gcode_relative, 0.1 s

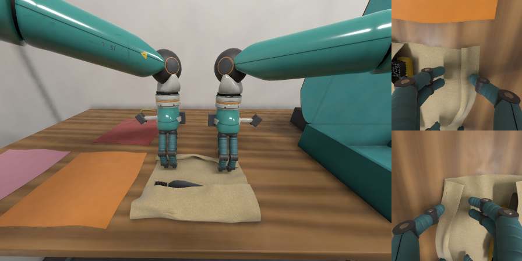R 484 -76 822, -13 0 -99, -99 1 13, 40, tips 0 -29 145, 12 28 147, -12 28 146. L 497 69 822, -14 0 -99, 99 0 -14, 41, tips 0 30 146, 12 -28 146, -12 -28 146. Base. Head 0 28. Camera 199 0 1067, 88 0 -47, 0 -100 0

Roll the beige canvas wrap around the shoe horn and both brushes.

T1 G91 G1 X1.9 Y-0.6 Z0.0 A0.0 B0.0 C0.0 S40.1
T2 G91 G1 X2.2 Y-0.1 Z0.0 A0.0 B0.0 C0.0 S42.3
